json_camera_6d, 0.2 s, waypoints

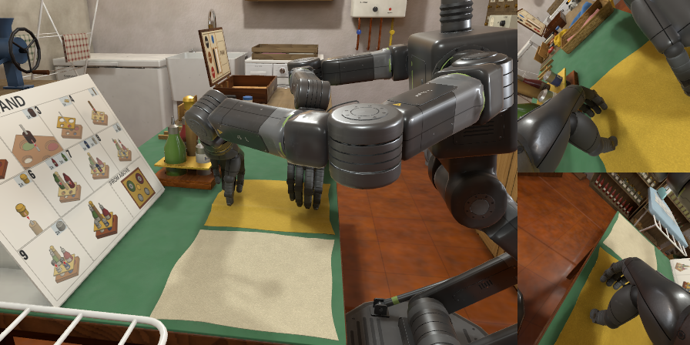R 117 51 884, 0 93 36, -15 36 -92, 52, tips 14 13 124, 21 81 126, 4 80 125, -13 80 122, -27 83 109. L -55 45 906, 0 94 35, -15 35 -92, 52, tips 15 -13 124, 21 -80 125, 4 -80 125, -13 -81 122, -28 -82 109. Base. Camera 385, 0 -93 -36
{"right": {"position": [0.117, 0.051, 0.884], "rotation": [0.989, 0.051, -0.139, -0.148, 0.360, -0.921], "gripper": 0.052, "thumb": [0.014, 0.013, 0.124], "index": [0.021, 0.081, 0.126], "middle": [0.004, 0.080, 0.125], "ring": [-0.013, 0.080, 0.122], "little": [-0.027, 0.083, 0.109]}, "left": {"position": [-0.055, 0.045, 0.906], "rotation": [0.989, 0.051, -0.142, -0.151, 0.350, -0.925], "gripper": 0.052, "thumb": [0.015, -0.013, 0.124], "index": [0.021, -0.080, 0.125], "middle": [0.004, -0.080, 0.125], "ring": [-0.013, -0.081, 0.122], "little": [-0.028, -0.082, 0.109]}, "base": [0.000, 0.000, 0.000]}

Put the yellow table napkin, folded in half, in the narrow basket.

{"right": {"position": [0.117, 0.054, 0.886], "rotation": [0.989, 0.051, -0.140, -0.148, 0.360, -0.921], "gripper": 0.052, "thumb": [0.015, 0.014, 0.124], "index": [0.021, 0.080, 0.126], "middle": [0.004, 0.080, 0.125], "ring": [-0.013, 0.081, 0.122], "little": [-0.027, 0.082, 0.109]}, "left": {"position": [-0.055, 0.048, 0.907], "rotation": [0.989, 0.051, -0.142, -0.150, 0.350, -0.924], "gripper": 0.052, "thumb": [0.015, -0.014, 0.124], "index": [0.021, -0.080, 0.125], "middle": [0.004, -0.080, 0.125], "ring": [-0.013, -0.081, 0.122], "little": [-0.028, -0.083, 0.109]}, "base": [0.000, 0.000, 0.000]}
